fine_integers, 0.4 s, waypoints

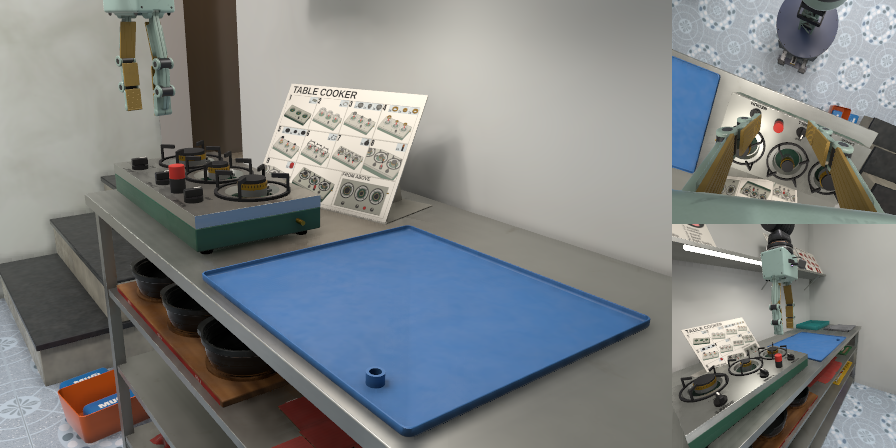R 600 38 275, 0 0 -100, -24 97 0, 90. Base. Camera 191 -1209 427, 54 79 -30, 83 -56 0
60008,3808,27476,-3781,31159,50,8972,0,0,0

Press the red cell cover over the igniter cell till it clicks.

done
